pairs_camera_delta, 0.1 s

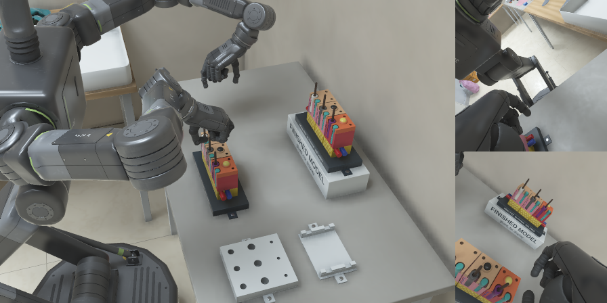R -35 -23 1239, 6 72 69, 96 -23 16, 11, tips 18 28 106, 18 65 108, 6 43 72, -10 40 62, -22 40 56. L -21 -199 1445, 1 74 67, 97 -18 19, 49, tips 15 -3 124, 15 -90 125, 6 -44 74, -10 -41 66, -21 -39 59. Base. Camera 1037, -1 -73 -68

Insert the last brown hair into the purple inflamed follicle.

R: position x=-8 y=-7 z=-30 rotation rx=-0.9 ry=-13.1 rz=-10.1 thumb thumb_x=+0 thumb_y=-1 thumb_z=+0 index index_x=+0 index_y=+0 index_z=+0 middle middle_x=+0 middle_y=+1 middle_z=+2 ring ring_x=+0 ring_y=+0 ring_z=+2 little little_x=+0 little_y=+0 little_z=+1 | L: position x=+0 y=+0 z=-1 rotation rx=+0.1 ry=+0.0 rz=+0.0 grip=+1 thumb thumb_x=+0 thumb_y=+0 thumb_z=+0 index index_x=+0 index_y=+0 index_z=+0 middle middle_x=+0 middle_y=+0 middle_z=+0 ring ring_x=+0 ring_y=+0 ring_z=-1 little little_x=+0 little_y=+0 little_z=+0 | base forward=+0 left=+0 turn_left=+0.0
